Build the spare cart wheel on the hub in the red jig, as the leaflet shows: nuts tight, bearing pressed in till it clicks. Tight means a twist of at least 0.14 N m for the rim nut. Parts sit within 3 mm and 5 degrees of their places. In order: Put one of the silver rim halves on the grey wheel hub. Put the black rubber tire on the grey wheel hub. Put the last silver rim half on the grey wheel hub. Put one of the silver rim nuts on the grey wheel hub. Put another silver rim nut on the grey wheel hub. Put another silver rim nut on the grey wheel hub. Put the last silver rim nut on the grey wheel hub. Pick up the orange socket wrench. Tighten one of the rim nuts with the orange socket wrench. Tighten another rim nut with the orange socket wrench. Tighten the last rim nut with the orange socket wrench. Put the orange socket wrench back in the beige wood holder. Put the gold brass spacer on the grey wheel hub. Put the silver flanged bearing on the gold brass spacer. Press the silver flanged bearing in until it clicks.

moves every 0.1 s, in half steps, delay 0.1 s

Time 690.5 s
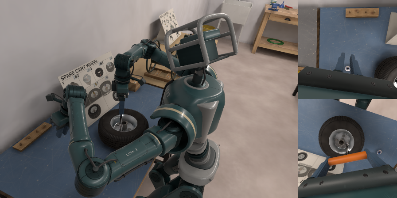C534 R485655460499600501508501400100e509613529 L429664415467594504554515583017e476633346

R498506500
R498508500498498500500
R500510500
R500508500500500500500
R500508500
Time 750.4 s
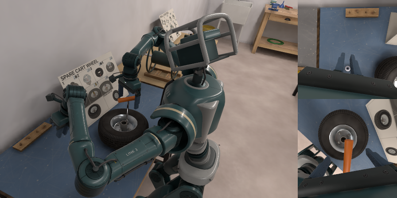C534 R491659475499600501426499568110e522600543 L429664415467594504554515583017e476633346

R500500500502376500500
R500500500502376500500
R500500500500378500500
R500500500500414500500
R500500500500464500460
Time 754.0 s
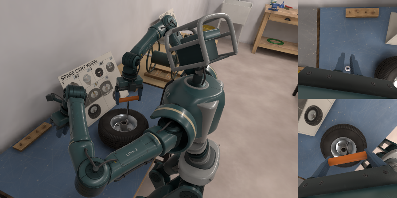C534 R491659475499600501592500540100e531583534 L430664415467594504554515583017e476633346

hold
R500500500500498500500
R500500500500466500500
R500502500500420500500
R500502500500388500500
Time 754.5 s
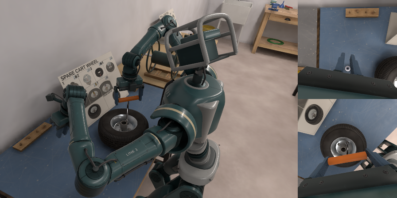C534 R491659475499600501588500548110e530584535 L430664415467594504554515583017e476633346

R500502500500376500500
R500500500500376500500
R500500500500376500500e482536516
R500500500500376500500
R500500500500376500500
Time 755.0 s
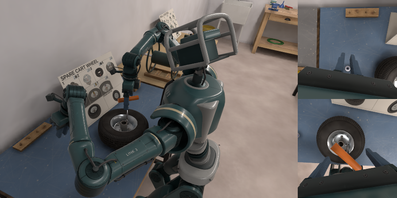C534 R491659475499600501501499600110e525594541 L429664415467594504554515583017e476633346

R500500500500376500500
R500500500500374500500
R500500500500376500500e486530505
R500500500500376500500
R500500500500376500500
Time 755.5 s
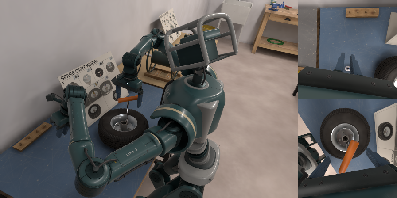C534 R491659475499600501410499544110e520604544 L429664415467594504554515583017e476633346

R500500500500374500500
R500500500500406500500
R500500500500456500460
R500500500500490502460
R500500500500500500460
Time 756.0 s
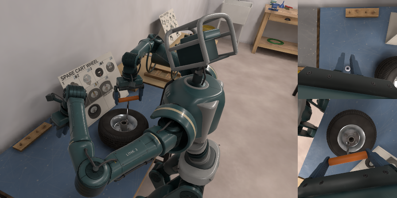C534 R491659475499600501408500460103e517611545 L429664415467594504554515583017e476633346

R500502500500500500490
R500502500500500500490
R500502500502532500490
R500502500500580500500e510474495
R500502500500612500500
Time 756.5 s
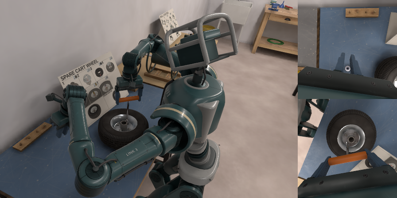C534 R491659475499600501406499467100e518610545 L430664415467594504554515583017e476633346

R500502500500622500500
R500502500500626500500
R502502500500626500500e515462492
R502502500500624500500
R502502500500624500500
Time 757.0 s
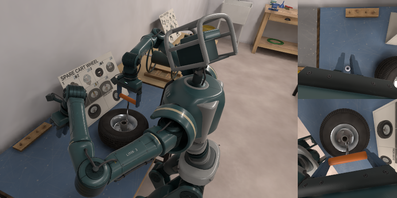C534 R491659475499600501425499566100e521602543 L429664415467594504554515583017e476633346

R500502500500624498500
R500502500500624498500e518460482
R502502500500626500500
R502502500500624500500
R500502500500624500500
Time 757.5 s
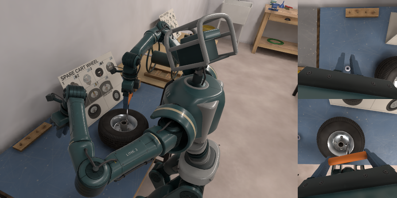C534 R491659475499600501527500596100e526591540 L430664415467594504554515583017e476633346

R500502500500624498500
R500502500500594500500
R500502500500546500500
hold
hold
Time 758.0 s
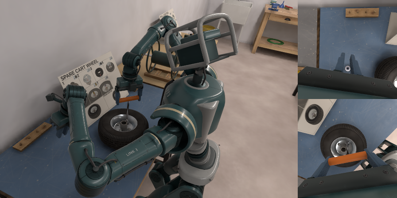C534 R491659475499600501591501541100e530584535 L430664415467594504554515583017e476633346

R500502500500498500510
hold
hold
hold
hold
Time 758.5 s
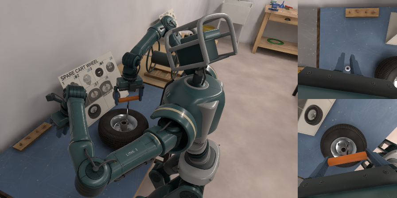C534 R491659475499600501591501541110e530584535 L429664415467594504554515583017e476633346

R500500500500470500500
R500500500500422500500e487522513
R500500500500386500500
R500500500500376500500
R500500500500374500500
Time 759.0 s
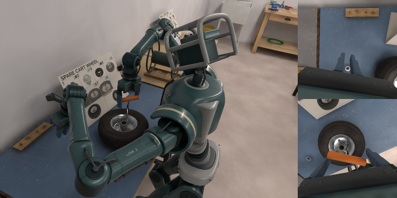C534 R492659475499600501554500584110e528588538 L430664415467594504554515583017e476633346

R500500500502374500500
R500500500500376500500e481534512
R500500500500376500500
R500500500500376500500
R500500500500374500500
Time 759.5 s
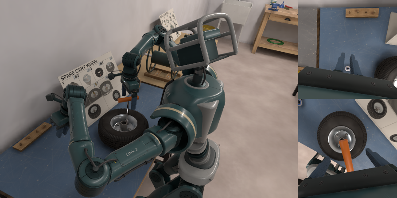C534 R492659475499600501447499585110e523598542 L430664415467594504554515583017e476633346

R500500500500376500500
R500500500500376500500
R500500500500376500500e488528503
R500500500500376500500
R500500500500406500500
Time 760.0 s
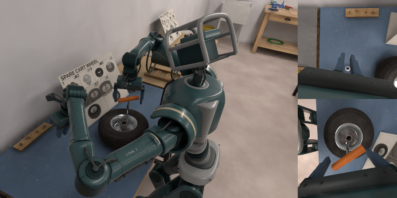C534 R491659475499600501401499490110e518608544 L429664415467594504554515583017e476633346

R500500500500454500460
R500500500500488500460
R500500500500500500460
R500500500500502500460
R500500500500502500490
